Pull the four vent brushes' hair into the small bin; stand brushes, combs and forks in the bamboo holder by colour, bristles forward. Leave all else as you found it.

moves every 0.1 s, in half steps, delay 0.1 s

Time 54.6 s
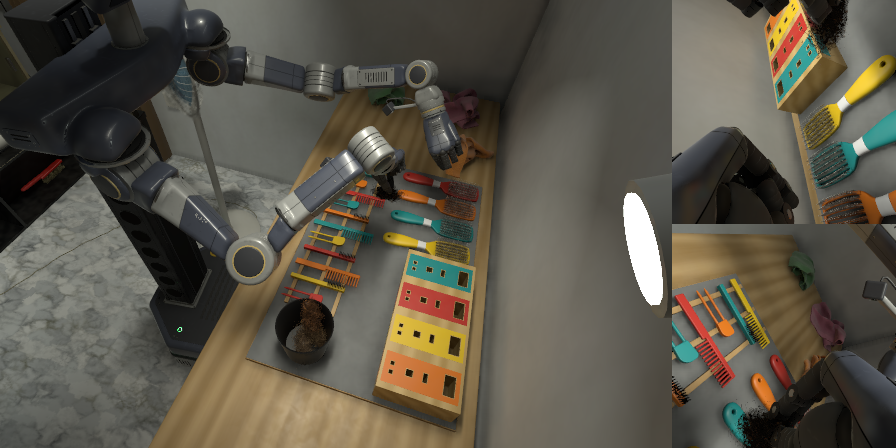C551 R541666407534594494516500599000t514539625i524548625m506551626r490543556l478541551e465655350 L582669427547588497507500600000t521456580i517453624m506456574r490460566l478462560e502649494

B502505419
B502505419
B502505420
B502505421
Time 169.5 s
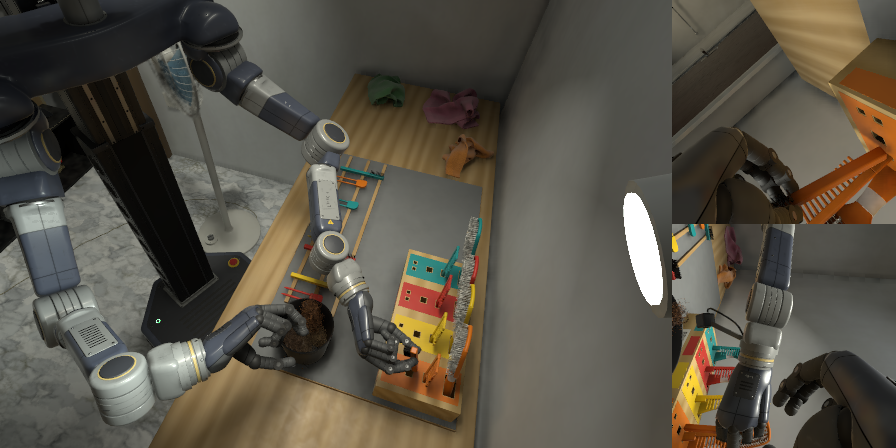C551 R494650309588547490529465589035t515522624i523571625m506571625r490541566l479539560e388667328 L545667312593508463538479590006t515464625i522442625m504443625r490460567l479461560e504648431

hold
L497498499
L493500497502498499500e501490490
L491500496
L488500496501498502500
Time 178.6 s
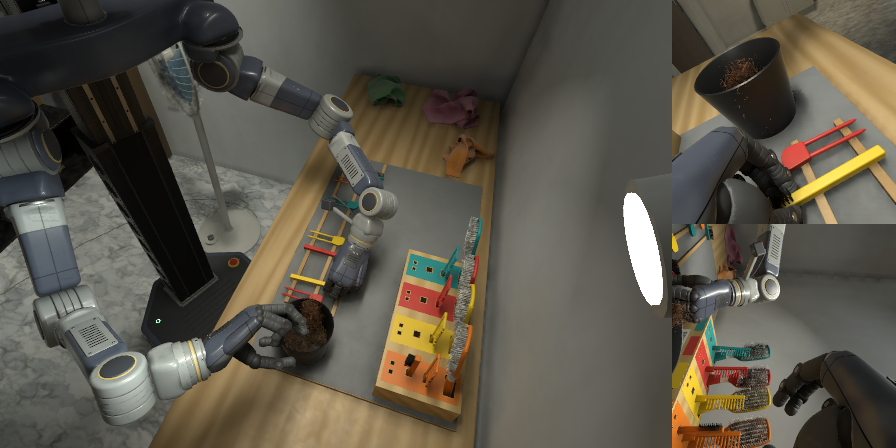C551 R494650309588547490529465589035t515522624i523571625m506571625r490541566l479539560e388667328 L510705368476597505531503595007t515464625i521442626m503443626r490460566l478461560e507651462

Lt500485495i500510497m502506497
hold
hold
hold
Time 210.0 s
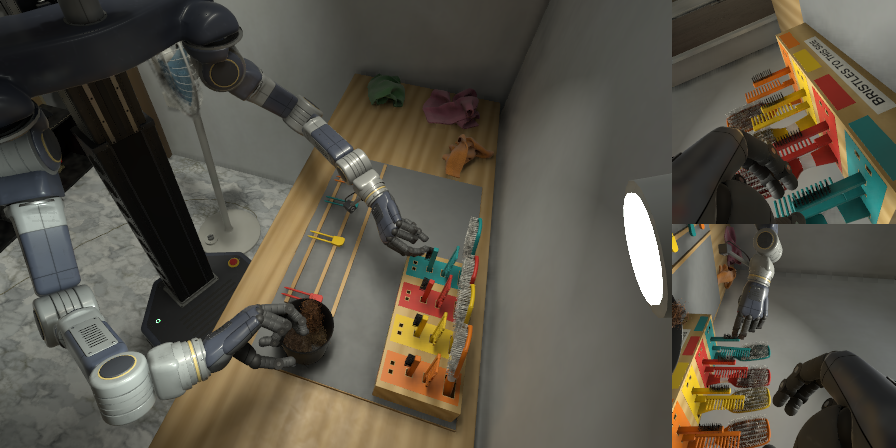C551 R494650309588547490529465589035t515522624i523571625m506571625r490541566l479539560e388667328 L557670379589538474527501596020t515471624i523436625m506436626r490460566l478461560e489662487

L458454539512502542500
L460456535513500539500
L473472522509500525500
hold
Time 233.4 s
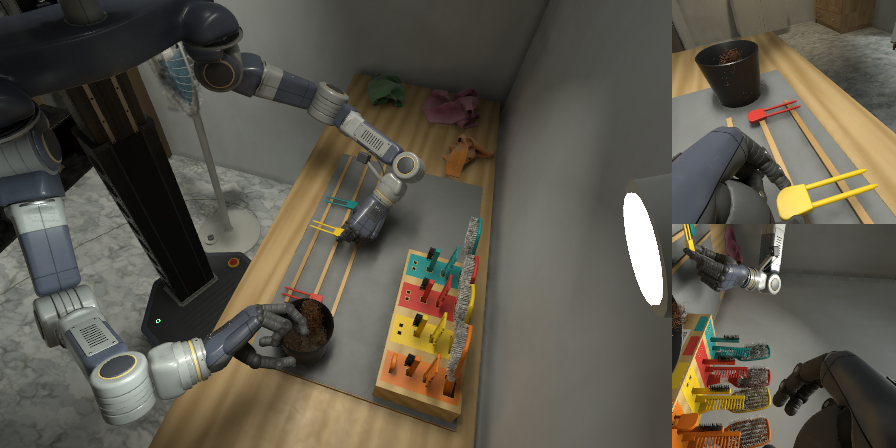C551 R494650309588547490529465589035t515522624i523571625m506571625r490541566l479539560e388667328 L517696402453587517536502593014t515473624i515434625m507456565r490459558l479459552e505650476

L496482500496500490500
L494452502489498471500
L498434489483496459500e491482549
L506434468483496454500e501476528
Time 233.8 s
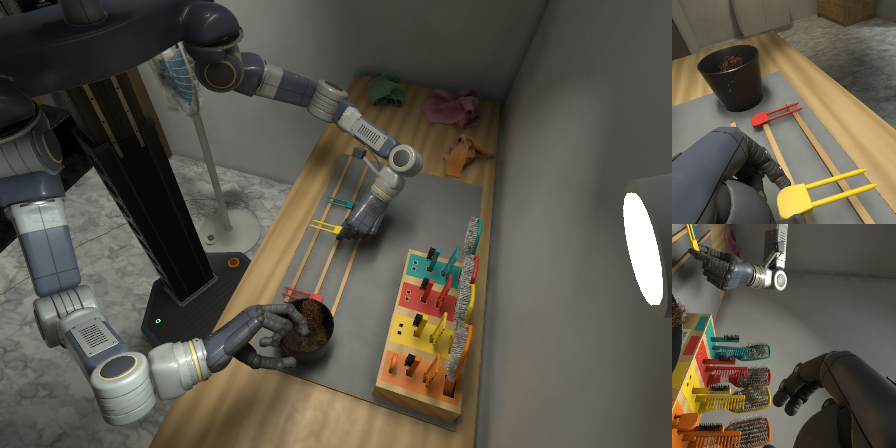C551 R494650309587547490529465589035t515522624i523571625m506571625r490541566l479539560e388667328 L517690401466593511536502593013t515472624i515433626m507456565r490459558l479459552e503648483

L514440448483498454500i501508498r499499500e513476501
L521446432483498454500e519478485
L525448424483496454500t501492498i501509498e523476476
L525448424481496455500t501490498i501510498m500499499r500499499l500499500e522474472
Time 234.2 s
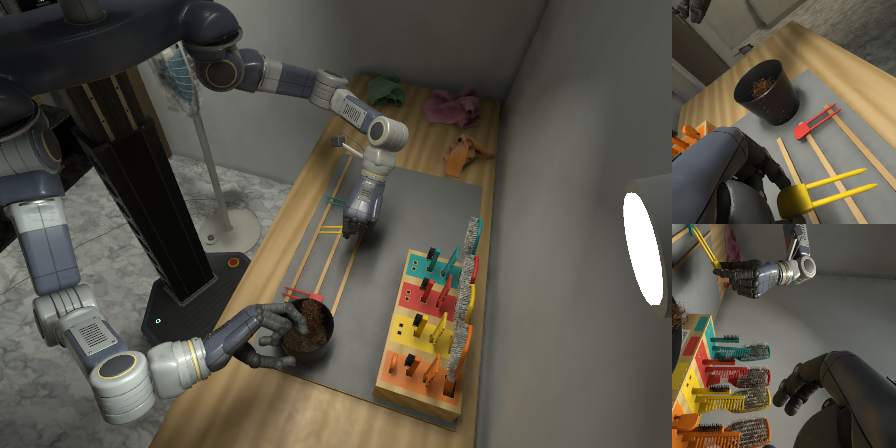C551 R494650309587547490529465589035t515522624i523571625m506571625r490541566l479539560e389667328 L522677388501600498534501594013t515473624i515433626m507456565r490458558l479459552e507643481

L525450424481498455500t501489497i502511497m500499498r500499498l500499499e520478468
L524456423483498454500t501487497i502513497
L525466417483496454500t501486496i502514496
L528478413483496454500t501485496i502515496
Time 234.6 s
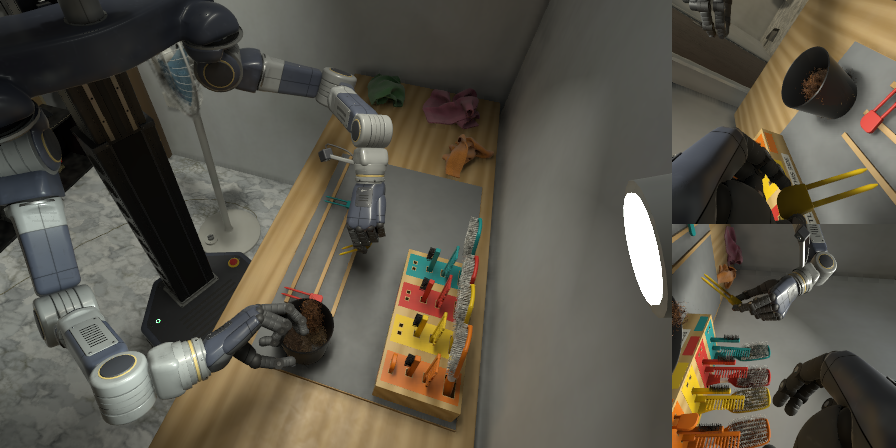C551 R494650309588547490529465589035t515522624i523571625m506571625r490541566l479539560e388667328 L530667370535593486533502594013t515472624i515434626m507455563r490457557l478458551e511638473

L528488411484498453500
L529496408484498453500t501486496
L529504408483496454500
L528510411484496456500
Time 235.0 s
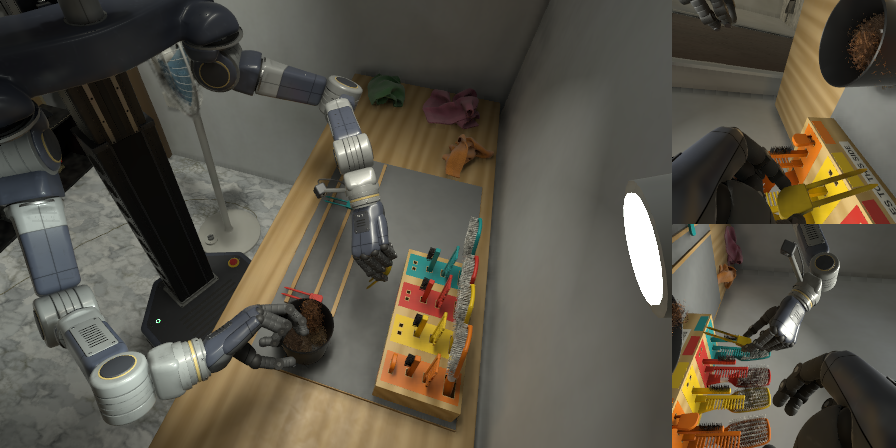C551 R494650309587547490529465589035t515522624i523571625m506571625r490541566l479539560e388667328 L538663349565573477531503595013t515472624i515434626m507455563r490457556l478458551e512641459

L527520431488498463500e486528445
L524534463492498477500
L517532489496500490500
L508518502t501488497i501512497m500500499
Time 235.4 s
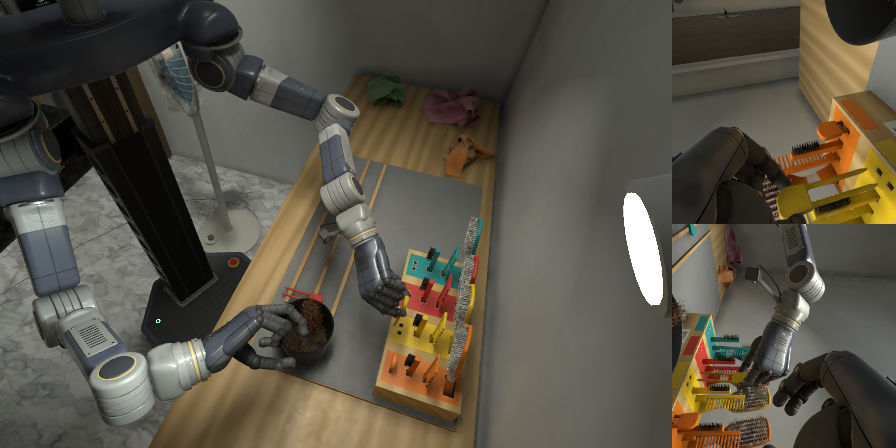C551 R494650308588547490529465589035t515522624i523571625m506571625r490541566l479539560e388667328 L544668336579554473531503595013t515472624i515434626m507455563r490457556l478458551e509646451

Lt501492498i501508498
Lt501494498i501507498m500500501
Lr500500501l500500501
hold
Lt500493499m500501501
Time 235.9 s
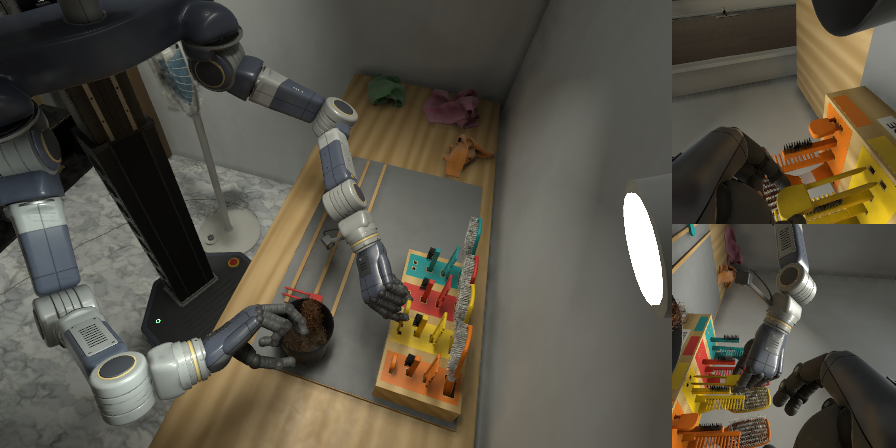C551 R494650309588547490529465589035t515522624i523571625m506571625r490541566l479539560e388667328 L545669336580554472531503595014t516473624i515433625m507455564r490457557l478458552e509646452

L499500503499498498500
hold
hold
hold
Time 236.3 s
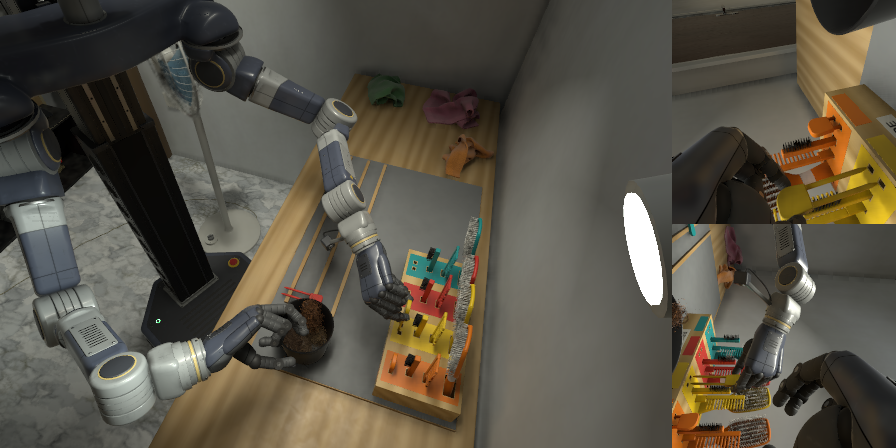C551 R494650309588547490529465589035t515522624i523571625m506571625r490541566l479539560e388667328 L545669336580553473530503595014t516473624i515434625m507456564r490457557l478458552e509647452

hold
L499502503501502497500
L501504502500502493500
L501506502
L498508501
L498510501
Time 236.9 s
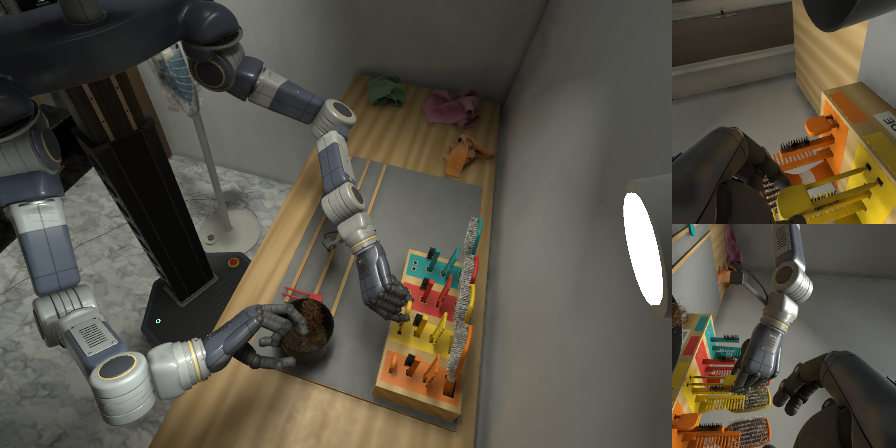C551 R494650309588547490529465589035t515522624i523571625m506571625r490541566l479539560e388667328 L545670336582551472531502595014t515473624i515434625m507456564r490457557l478458552e508648452

L498510501
L497510502
L497510502
L498510501
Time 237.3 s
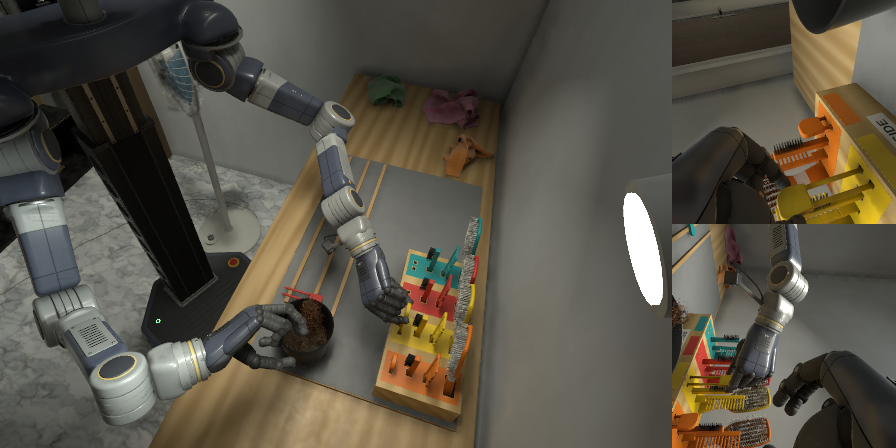C551 R494650309588547490529465589035t515522624i523571625m506571625r490541566l479539560e388667328 L545673336582551472531502595014t515473624i515434625m507456564r490457557l478458552e507650452

L498510501
L499510503
L499510503
L498508501
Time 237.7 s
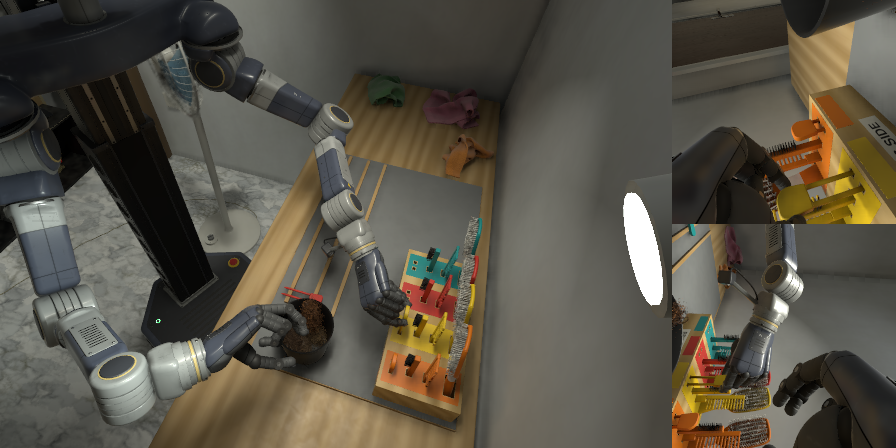C551 R494650309588547490529465589035t515522624i523571625m506571625r490541566l479539560e388667328 L545675336582551472531502595014t516473624i515434625m507456564r490457557l478458552e506652452

L498508501
L498510501
L498510501
L498508501
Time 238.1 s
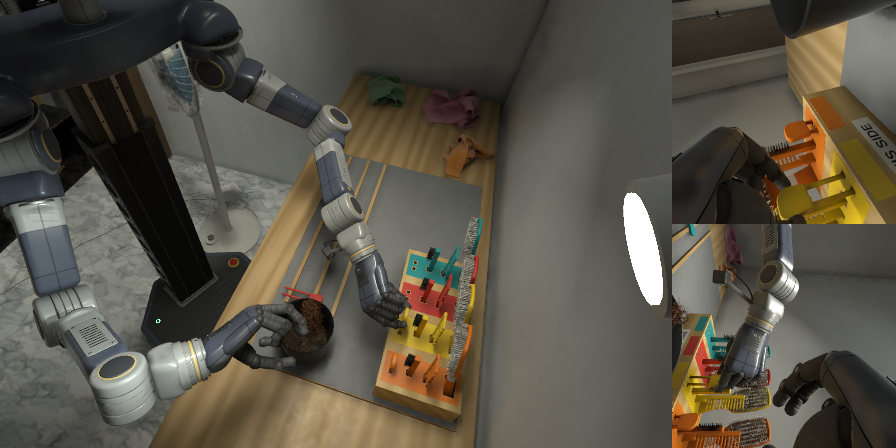C551 R494650309588547490529465589035t515522624i523571625m506571625r490541566l479539560e388667328 L545678336582551472531502595014t516473624i515434625m507456564r490457557l478458552e505653452

L498510501
L497510502i501506499m499500501l501501501
L497510502
L499508503
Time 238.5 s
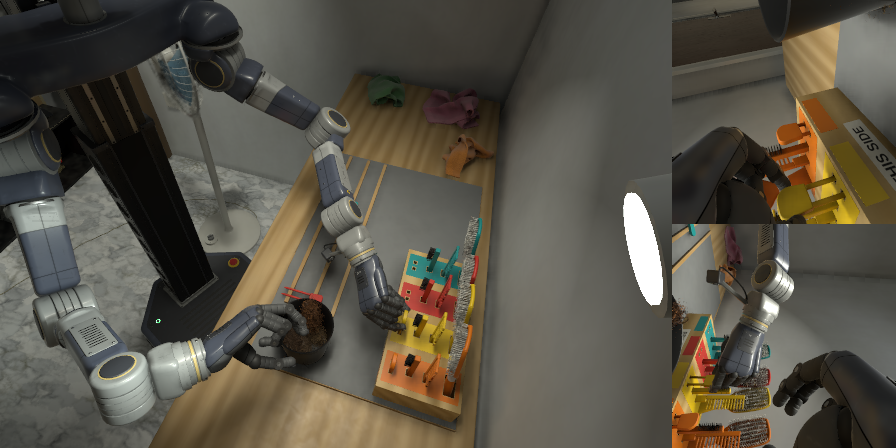C551 R494650309588547490529465589035t515522624i523571625m506571625r490541566l479539560e388667328 L545680336582551472531502595013t515473624i515433626m506456565r490457558l478459552e504654452

L499508503
L498510501
L498510501
L498510501
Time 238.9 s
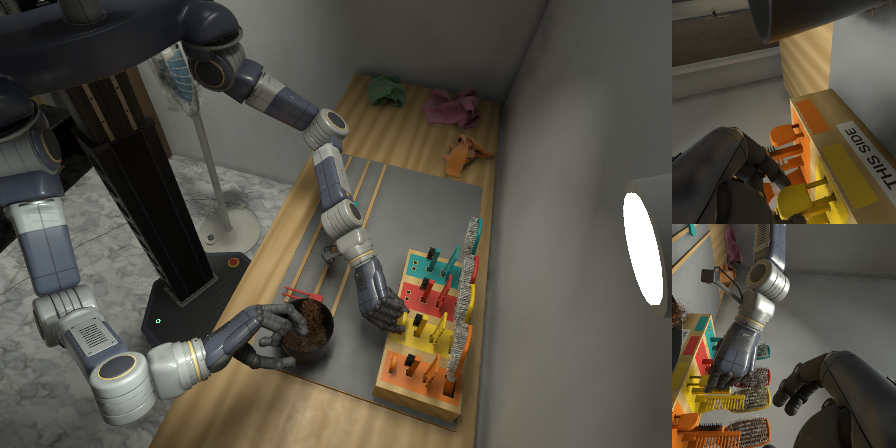C551 R494650309588547490529465589035t515522624i523571625m506571625r490541566l479539560e388667328 L545683336582551472531502595013t516472624i515433626m506456565r490457558l479459553e504656452

L498508501
L498504501
hold
hold
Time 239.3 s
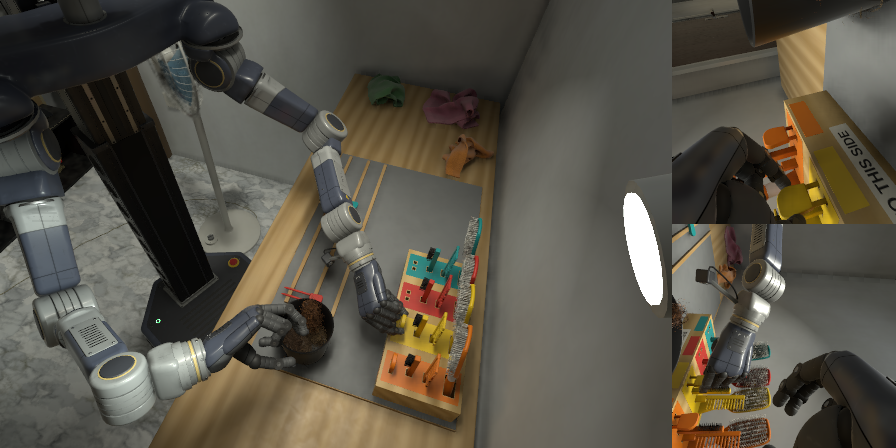C551 R494650309588547490529465589035t515522624i523571625m506571625r490541566l479539560e388667328 L545684336582551472531502595013t515472624i515433626m506456565r490457558l479459553e503656452

hold
L498500501t500497499i500503499
L497502502t500501500i500499500
L492496505t500502500i500498500
L484486508t500503500i500497500
L473472510500500504500t500504500i500496500
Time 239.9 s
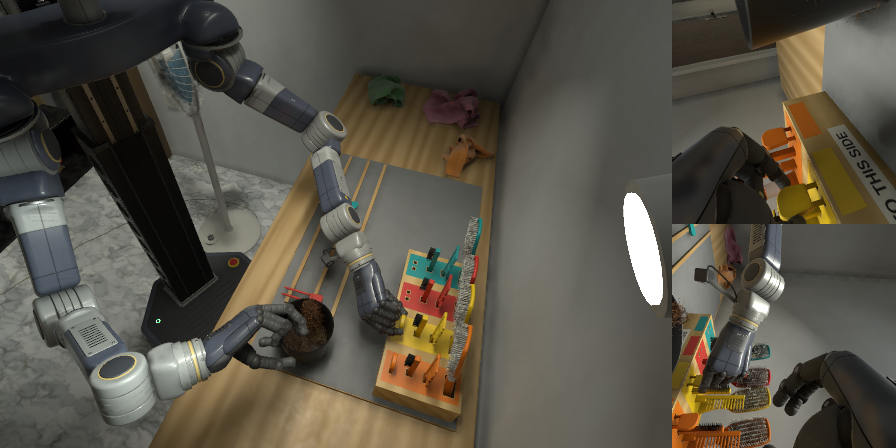C551 R494650309588547490529465589035t515522624i523571625m506571625r490541566l479539560e388667328 L544684336582551472531502595016t515474624i515431626m506456565r490457558l479459553e503657452

L465464515504500510500t500505500i500496500m500500502r500500502l500500502
L462470522508500523500m500501505r500500503l500500503
L462480526512502537500m500500506r500502505l500501503e536446508
L462486529516502544500m500500506r500501503l500500503e535442506
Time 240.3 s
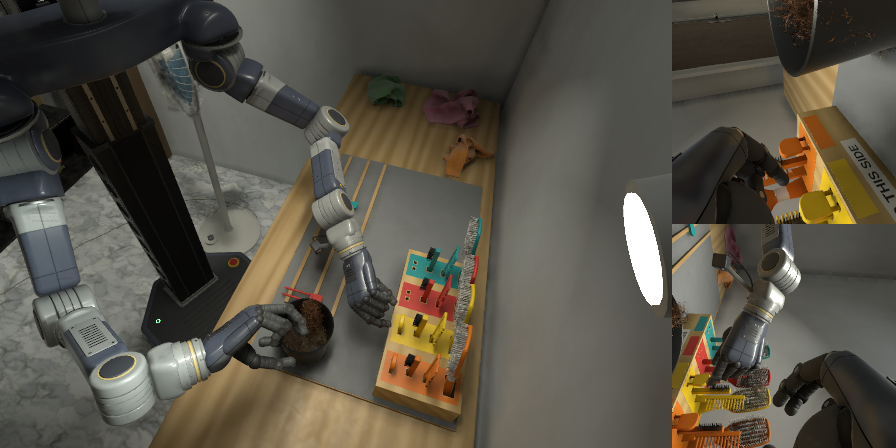C551 R493650309588547490529465589035t515522624i523571625m506571625r490541566l479539560e388667328 L536678340574562474531503595023t515479624i515427626m506457569r490457560l478459555e507650455

L461488528516502547500m500500502r500500502l500500502e525452503
L461488528515502545500m500500502r500500502l500500502
L463492528515502545500
L464496525516502547500m500500502
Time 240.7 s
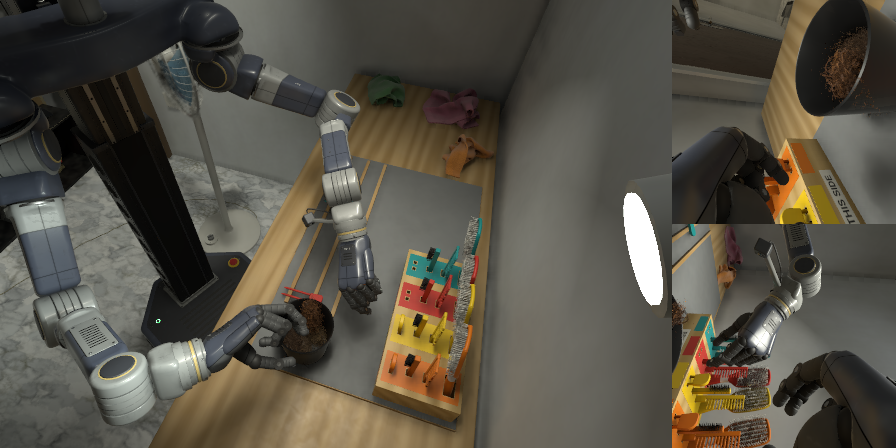C551 R494650309588547490529465589035t515522624i523571625m506571625r490541566l479539560e388667328 L527677346548586482532502595023t515479624i515426626m506457573r490459564l478460558e511642456

L466502524517502546500r500501501
L467506523516502544500l501501501
L467510523515502545500r500501501
L466516522515502545500r500500501
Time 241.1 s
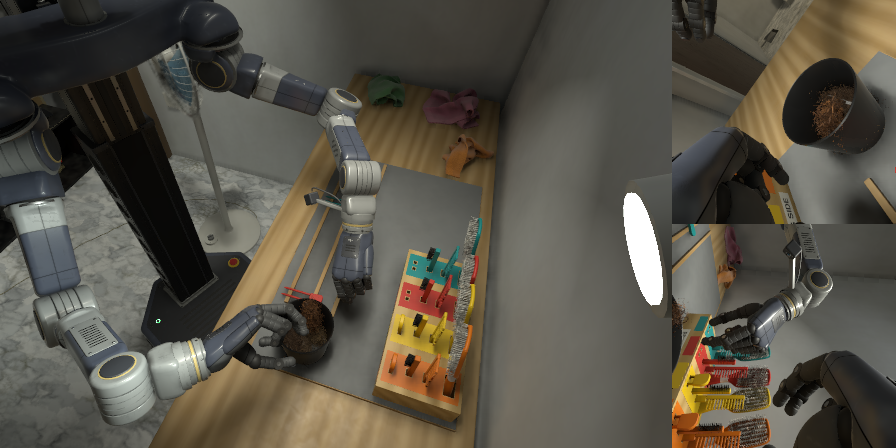C551 R494650309588547490529465589035t515522624i523571625m506571625r490541566l479539560e388667328 L519679352515599493533502594023t515479624i515426626m506457574r490460565l478461559e511642454

L469518522516502544500r500500501e497506481
L471520521517500546500e495506482
L471522521516500544500e493510478
L469524522516502544500
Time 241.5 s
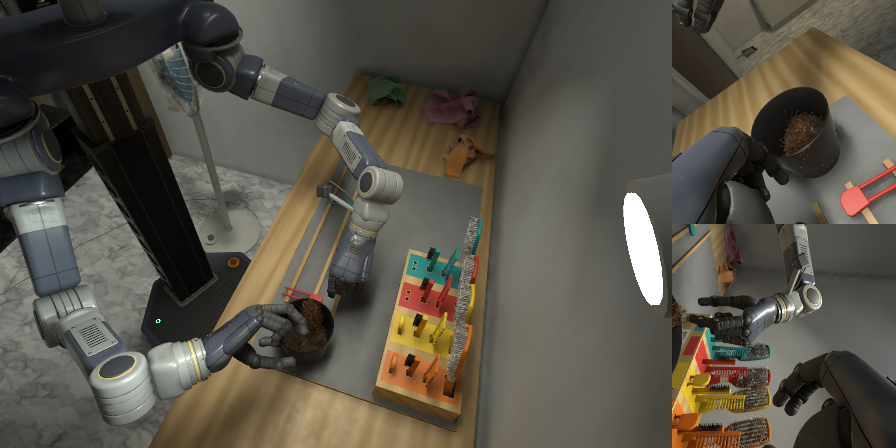C551 R494650309588547490529465589035t515522624i523571625m506571625r490541566l479539560e388667328 L510683357480598505533502594023t515479624i515426626m506457574r490460566l479461559e510645451

L472528523515502542500
L477546517510502531500
L488558510506502517500
L492540505504500507500
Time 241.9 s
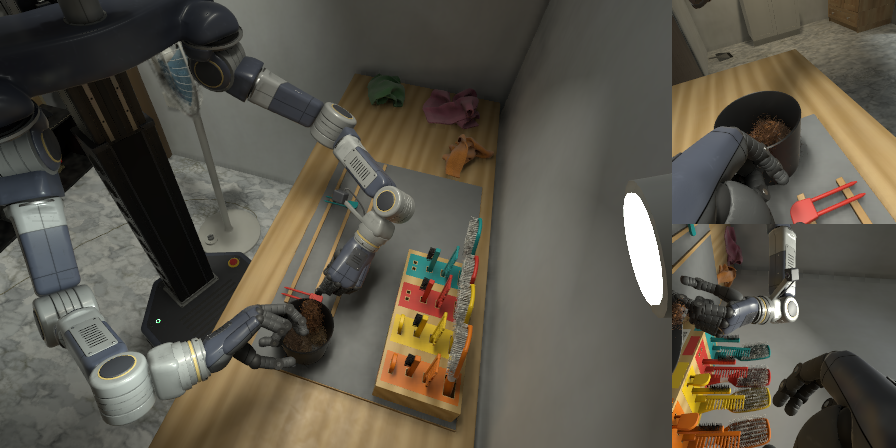C551 R494650309588547490529465589035t515522624i523571625m506571625r490541566l479539560e388667328 L504691361454588514534502594023t515479624i515426626m506457574r490460566l479461559e507650447

L497512502
L498498501500500500500
hold
hold
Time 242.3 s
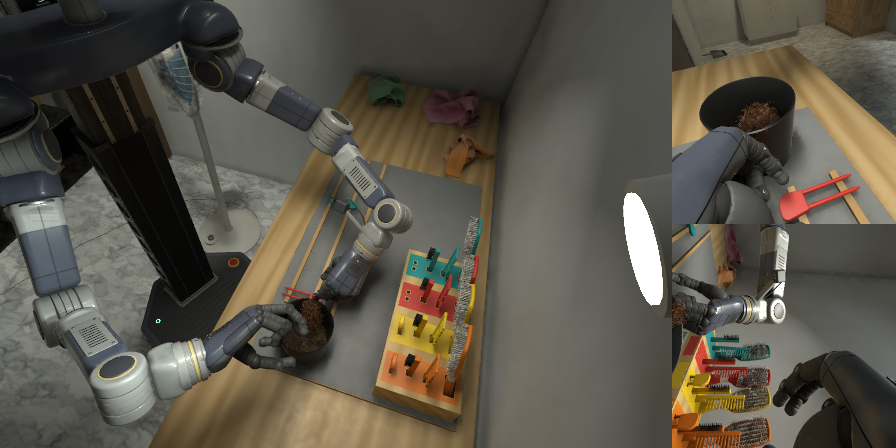C551 R494650309588547490529465589035t515522624i523571625m506571625r490541566l479539560e388667328 L504695362452586515534502594023t515479624i515426626m506457574r490460566l479461559e506651447

L494514509499502498500t500497500i500504500
L488528515t500496499i500506499m500500499r500500499
L488530515500502500500t500498500i500503500m500499500r500501500
L490524511t500496499i500505499r500500499e498504501
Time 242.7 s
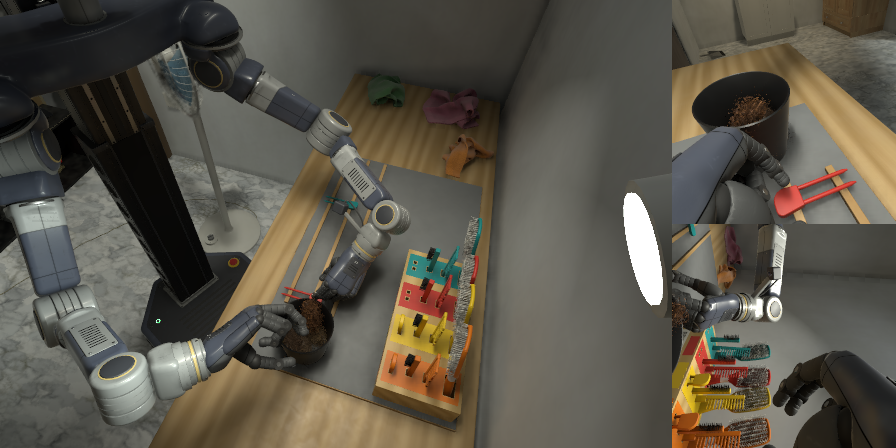C551 R494650309588547490529465589035t515522624i523571625m506571625r490541566l479539560e388667328 L502699363453587516535502594018t515477624i515430625m506457574r490460566l479461559e505653448

L494520506502502499500t500500501i500499500m500500501r500500501
L498514501
L502506499
L507502500
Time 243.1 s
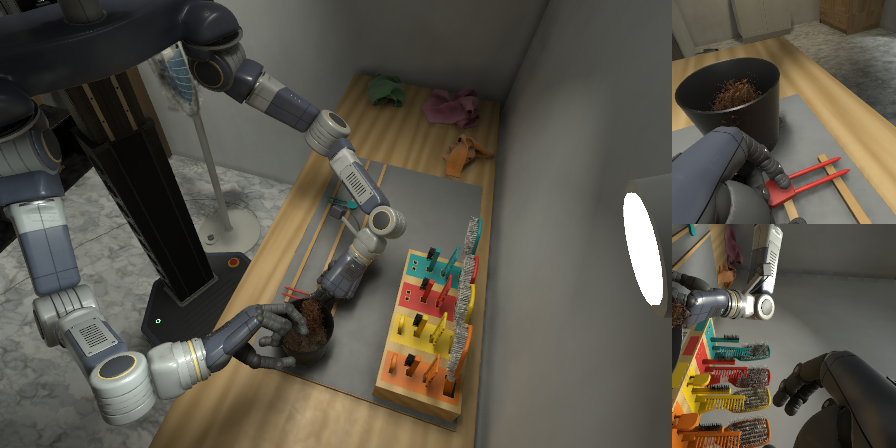C551 R494650309588547490529465589035t515522624i523571625m506571625r490541566l479539560e388667328 L502702364453587517536501593017t515476625i516432625m506457575r490460566l479461559e505653448

L509502499
L508502497i499498501
L507496496i498498501
L502492492
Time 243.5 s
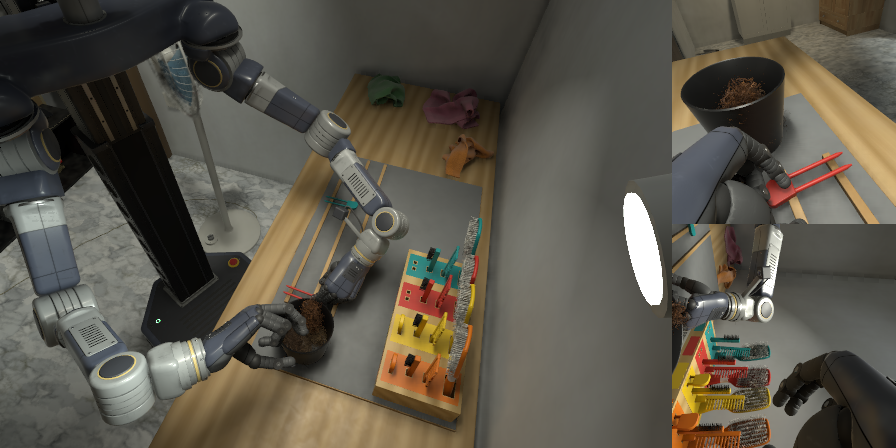C551 R494650309588547490529465589035t515522624i523571625m506571625r490541566l479539560e388667328 L504702363453587517536502593018t515476625i516431625m506457575r490460566l479461559e505652446

L497492481i499499500
L496496474i500501499
L494504480
L498512489
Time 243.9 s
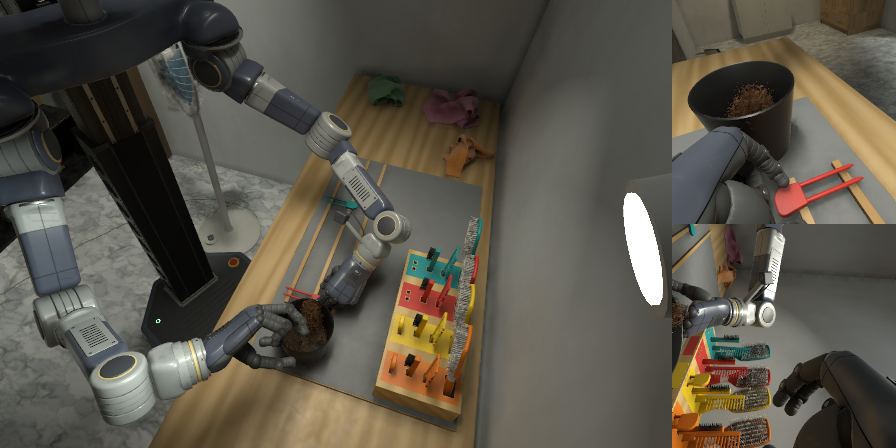C551 R494650309588547490529465589035t515522624i523571625m506571625r490541566l479539560e388667328 L503702359453587517536501593019t515476625i515430625m506457575r490460566l479461559e505651441

L498516497
L497516499
hold
hold
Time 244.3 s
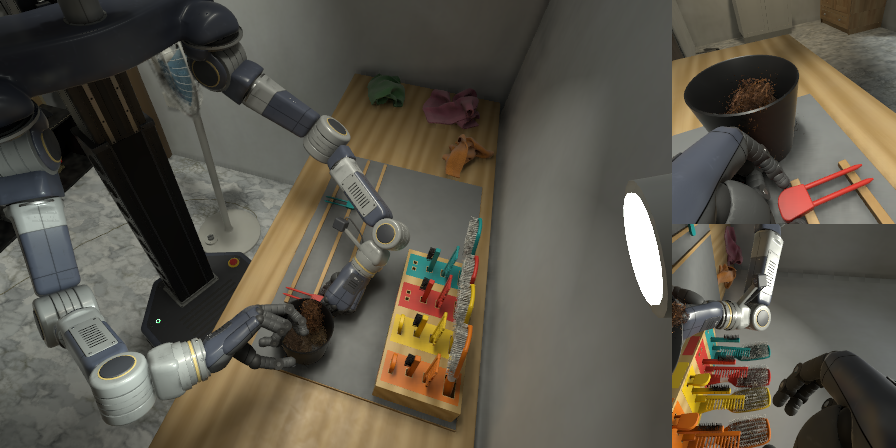C551 R494650309588547490529465589035t515522624i523571625m506571625r490541566l479539560e388667328 L503705358453587517536501593018t515476625i515430625m506457575r490460566l479461559e504652440

hold
hold
L496500505
L493498504
L495498503
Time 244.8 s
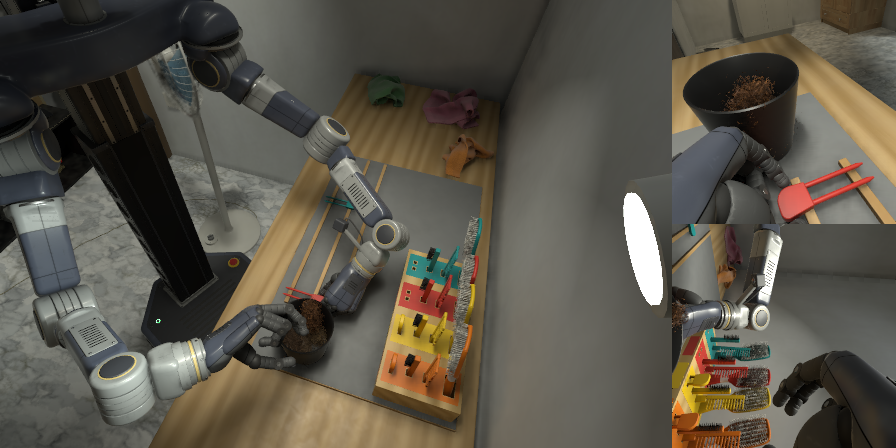C551 R494650309588547490529465589035t515522624i523571625m506571625r490541566l479539560e388667328 L503705358453587517536501593018t515476625i515430625m506457575r490460566l479461559e504652441

hold
Li501500501
hold
Lt500494499i501503500
Li501506500
Lt499494500i500506500
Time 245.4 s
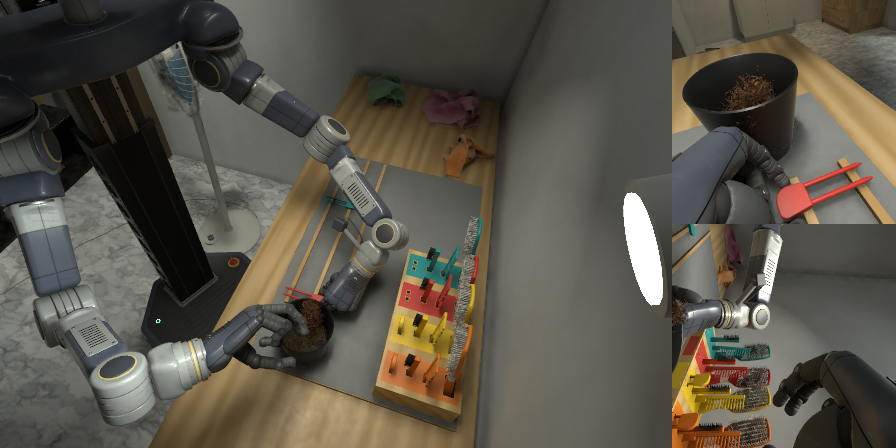C551 R494650309588547490529465589035t515522624i523571625m506571625r490541566l479539560e388667328 L503705358453587517536501593015t515474624i515430626m506457574r490460566l479461559e504652441

Lt499500500i500502499
Lt500495499i501507498m500500499r500500499
Lt501489497i502512497m500500497r500500497l500500498
L496496505t502486496i503515496l501500497
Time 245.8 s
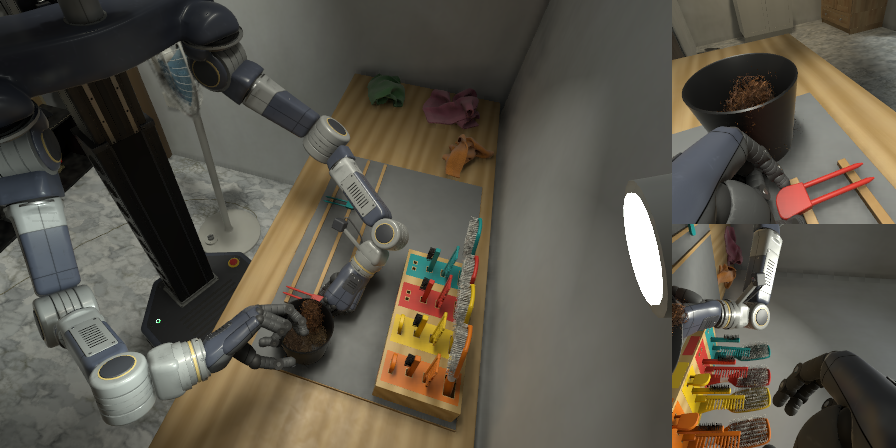C551 R494650309588547490529465589035t515522624i523571625m506571625r490541566l479539560e388667328 L503705358453587517536501593013t515472624i515432625m506457574r490460566l479461559e504652441

L496482509m500500497r500500497
L499466513t502486496i503516496m500500497r500500497l501499497
L503458512t501489497i501513497m500500497r500500497
L503460512t501493498i500508498m500500497r500500497l500500498e512484511
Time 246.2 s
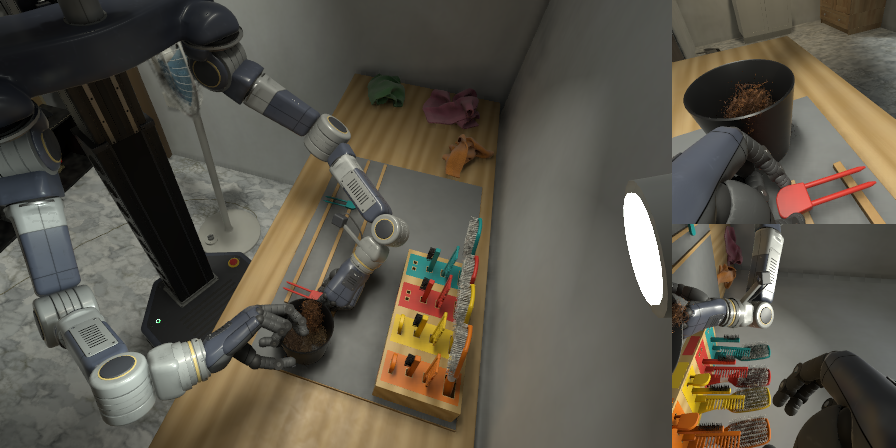C551 R493650309588547490529465589035t515522624i523571625m506571625r490541566l479539560e388667328 L503700360453587517536501593012t515471624i516433625m506457570r490460562l479460555e505651444

L501476509t501494499i500507499m500500497r500500497l500500498
Lm500500497r500499498
Lm500499498l500499499
Li501507498
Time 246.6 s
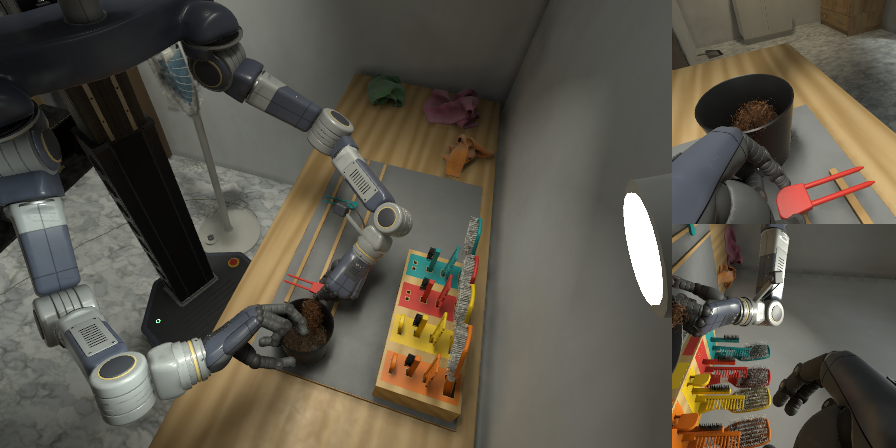C551 R494650309588547490529465589035t515522624i523571625m506571625r490541566l479539560e388667328 L503696361453587517536501593013t515472624i515433626m506456566r490460559l479460553e507650445

Lr499498499
hold
L499482506495500489500
L500452514488500470500
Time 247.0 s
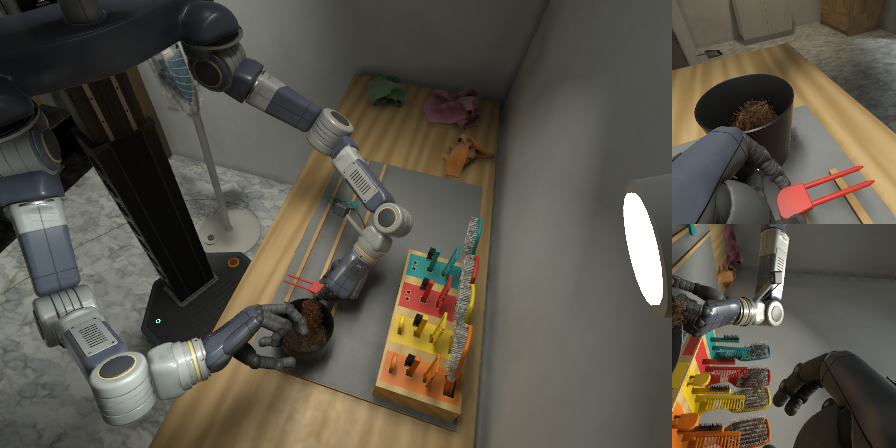C551 R494650309588547490529465589035t515522624i523571625m506571625r490541566l479539560e388667328 L504695361456588516536501593013t515472625i515433625m506456565r490458558l479459553e507650447

L506434517483498459500
L518434513483498454500e517474549
L532440501483500454500e519466533
L542446495484500456500
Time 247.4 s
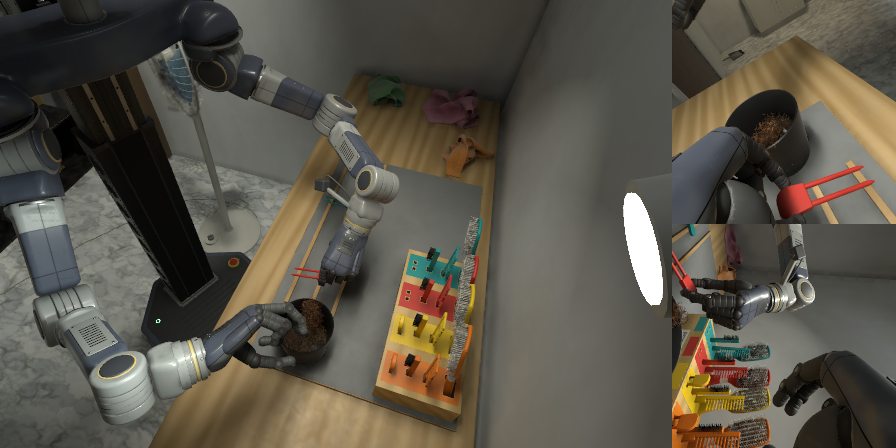C551 R493650309588547490529465589035t515522624i523571625m506571625r490541566l479539560e388667328 L509681363489599503536501593013t515472625i515433625m506456565r490458558l479459553e510645458

L547448491484500456500
L546448490483500454500
L547450491483498454500
L548458493483498454500
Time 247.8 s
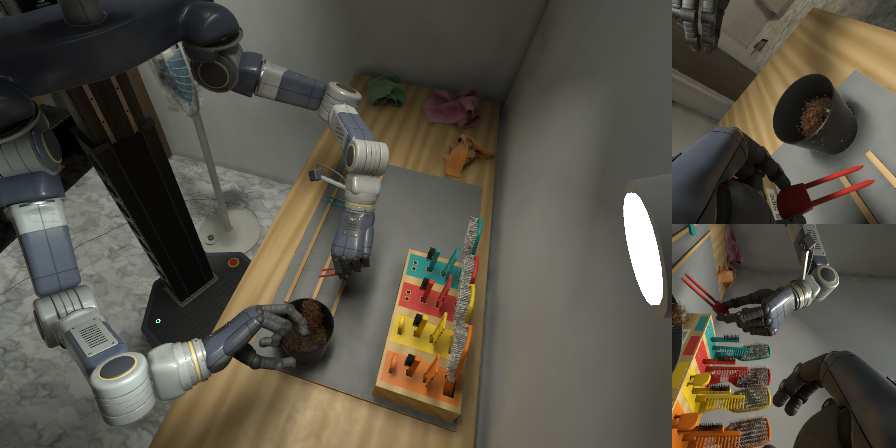C551 R494650309588547490529465589035t515522624i523571625m506571625r490541566l479539560e388667328 L521670360523597491535501594013t515472625i515433625m506456565r490458558l479459553e512640462

L551466494483500454500e501490521
L552478495483500454500e498498523
L556486498483500454500e493508523
L556494498483500454500
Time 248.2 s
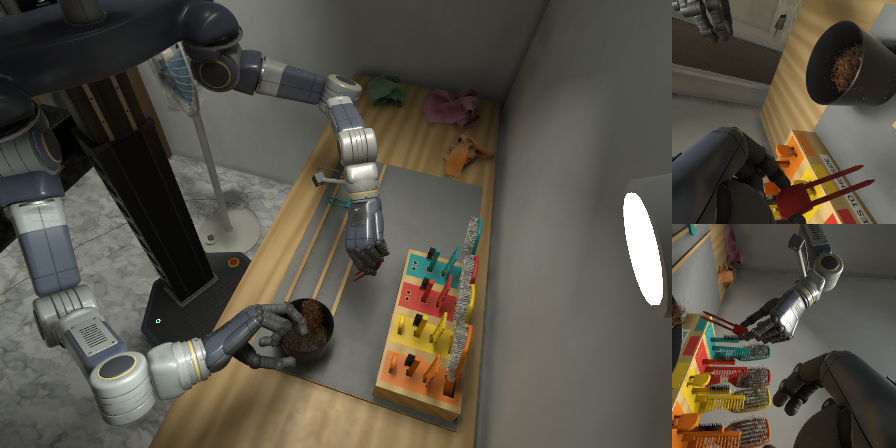C551 R494650309588547490529465589035t515522624i523571625m506571625r490541566l479539560e388667328 L535664358555581479535500594013t515472625i515433625m506456565r490458558l479459553e512639468

L558500498483498454500
L560506497483498454500t501491498i501508499
L550516497485500462500t501492498i501507499m500500499
L533530496492500477500t501491498i501509498r500499499l500499499
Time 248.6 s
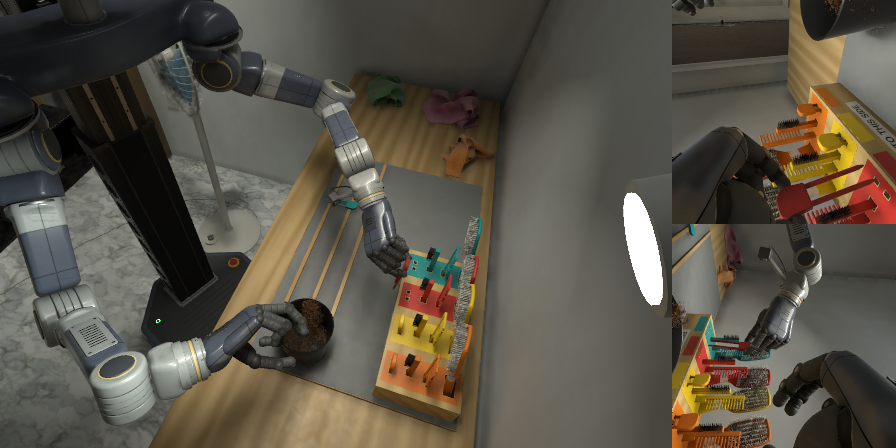C551 R494650309588547490529465589035t515522624i523571625m506571625r490541566l479539560e388667328 L549665357578555471535501594013t516472624i515432626m506456565r490458558l479459553e507647471

L519528497496500490500t501493498i501508498m500500499
L506514498498500497500i501507498r500500499
Lt500493498
Lm500500501r500500501l501501501
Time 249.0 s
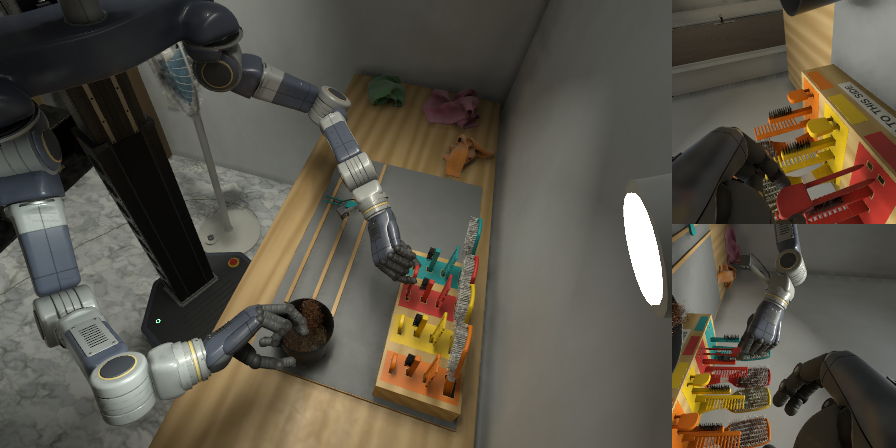C551 R494650309588547490529465589035t515522624i523571625m506571625r490541566l479539560e388667328 L551669356581551470535501594013t516472624i515432625m506456564r490458557l478458552e506651471

Lr500500501
L498498501
hold
L497496499
hold
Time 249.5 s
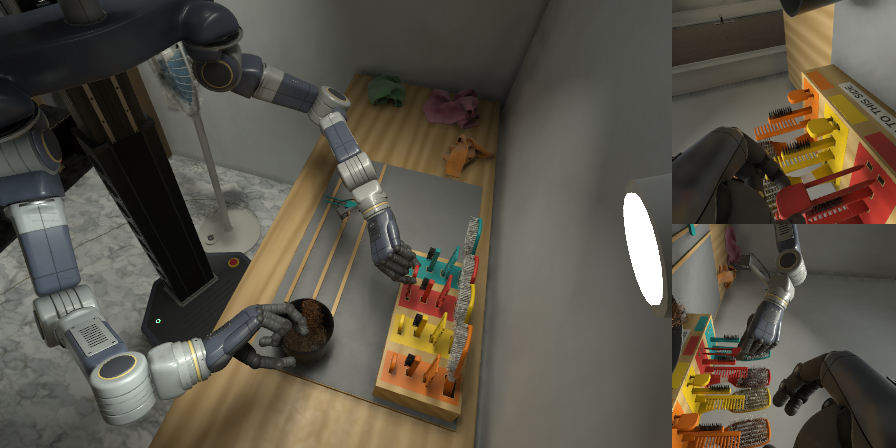C551 R494650309588547490529465589035t515522624i523571625m506571625r490541566l479539560e388667328 L551669356580551470535501594013t515472624i515432625m506456565r490458558l479459553e506650471

hold
hold
L501500502499498498500
L501504502500496496500
L498508501
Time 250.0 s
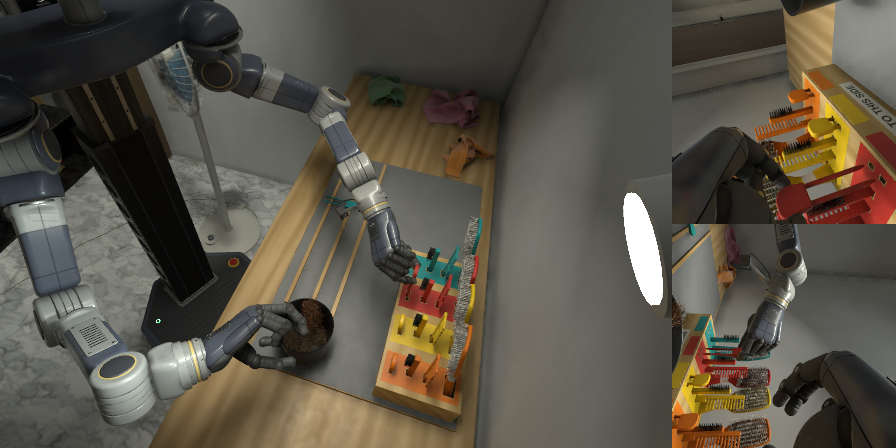C551 R494650309588547490529465589035t515522624i523571625m506571625r490541566l479539560e388667328 L552669356581550471534500594013t515472624i515432625m506456565r490458558l479459553e505652470

L498510501
L499510503
L499510503
L498510501
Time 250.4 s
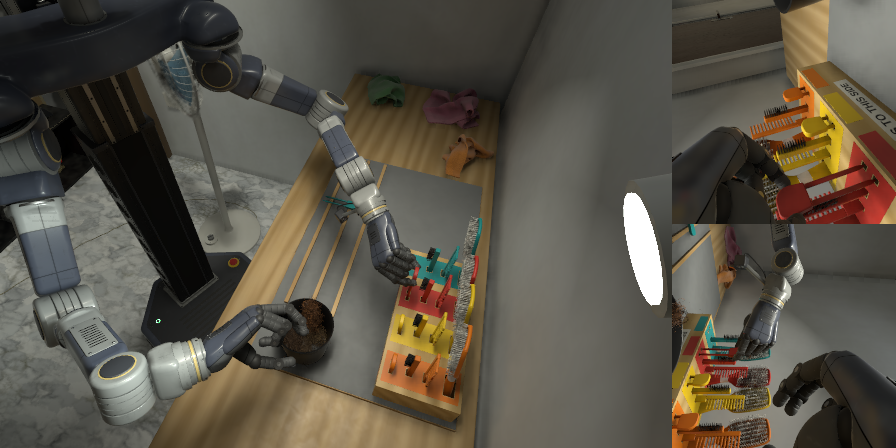C551 R494650309588547490529465589035t515522624i523571625m506571625r490541566l479539560e388667328 L552671356582550471533500594013t515472624i515432625m506456565r490458558l479459553e504653470

L497510499
L497510499
L498510501
L497510502
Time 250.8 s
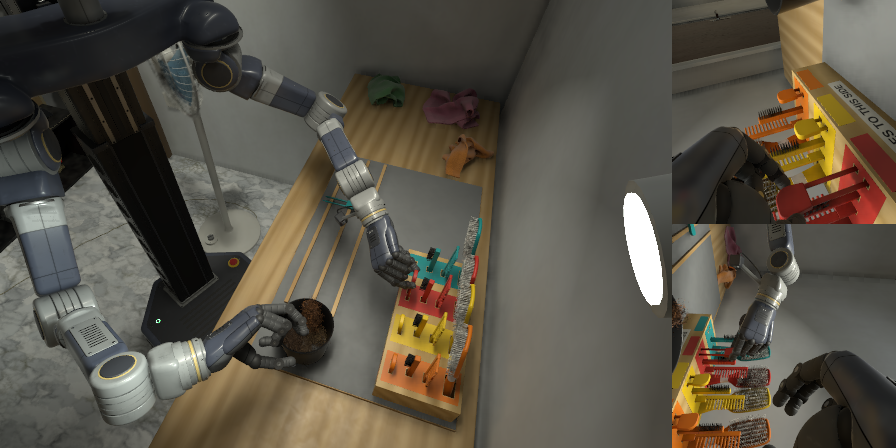C551 R494650309588547490529465589035t515522624i523571625m506571625r490541566l479539560e388667328 L552674356582550471533500594013t515472624i515432625m506456565r490458558l479459553e503655470

L497510502
L498510501
L498508501
L498508501
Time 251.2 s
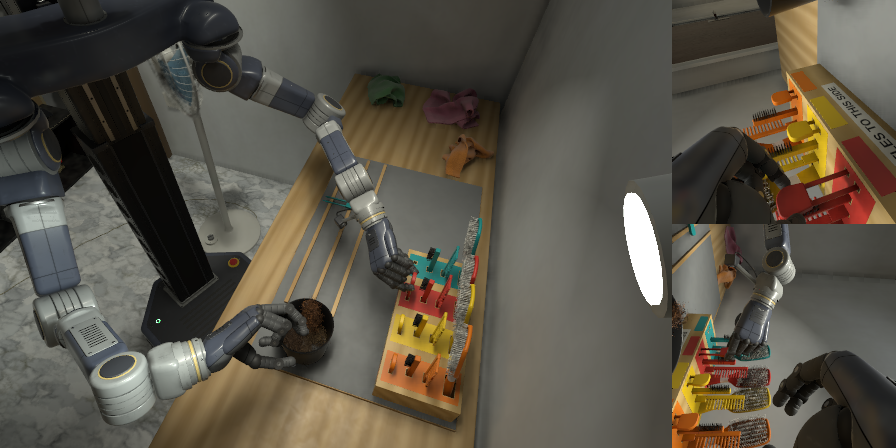C551 R494650309588547490529465589035t515522624i523571625m506571625r490541566l479539560e388667328 L552676356582550471533500594013t515472624i515432625m506456565r490458558l479459553e502656470

L498510501
L498510501
L498510501
L498510501
